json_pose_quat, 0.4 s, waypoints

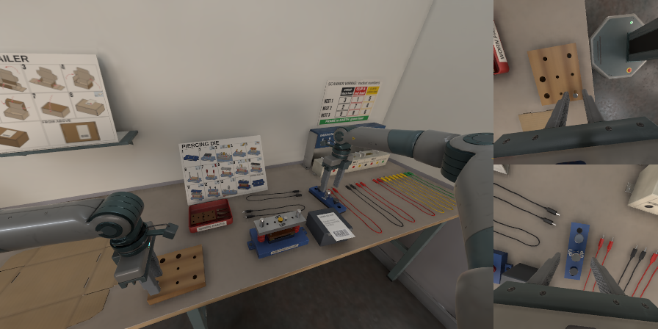R 659 -555 891, 0 0 -100, 18 -98 0, 76. L 427 167 871, 0 0 -100, -100 -5 0, 32. Base. Camera 143 -23 1378, 84 -20 -50, -24 -97 0
{"right": {"position": [0.659, -0.555, 0.891], "rotation": [0.000, 0.996, 0.089, 0.001], "gripper": 0.076}, "left": {"position": [0.427, 0.167, 0.871], "rotation": [0.001, 0.726, -0.688, 0.000], "gripper": 0.032}, "base": [0.000, 0.000, 0.000]}

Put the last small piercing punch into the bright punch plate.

{"left": {"position": [0.427, 0.167, 0.863], "rotation": [0.001, 0.726, -0.688, 0.001]}}
